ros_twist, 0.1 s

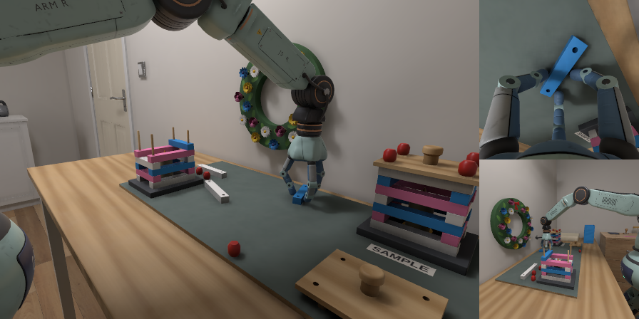R 614 -178 31, 1 0 -100, 33 -94 0, 41, tips 0 -28 147, 24 14 146, -25 14 147. Base. Camera 53 -525 283, 67 70 -25, 73 -69 1

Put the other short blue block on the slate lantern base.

twist: {linear: {x: -0.002, y: 0.003, z: -0.010}, angular: {x: 0.00, y: 0.00, z: 0.00}}
gripper: {position: 0.033}
thumb: {thumb_x: 0.000, thumb_y: 0.026, thumb_z: 0.000}
index: {index_x: -0.024, index_y: -0.013, index_z: 0.000}
middle: {middle_x: 0.024, middle_y: -0.008, middle_z: 0.000}
cmd_vel: {linear: {x: 0.000, y: 0.000}, angular: {z: 0.00}}
